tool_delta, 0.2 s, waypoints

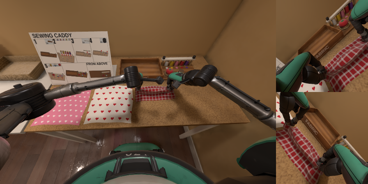R 190 435 329, 0 100 0, -37 0 93, 0, tips 12 40 124, 23 48 125, 2 49 126, -10 42 56, -22 42 51. L 5 429 327, 0 100 1, -9 1 -100, 0, tips 13 -37 125, 21 -48 125, 6 -49 126, -10 -43 56, -22 -42 51. Base. Camera 1293, 0 82 57, 100 0 0

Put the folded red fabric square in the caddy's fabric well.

R498502487500500500501t506523490i498489495m504488493r500500500l500500500 L499500487499500500500t505473489i498513494m499513493r500500500l501500500 B500500500
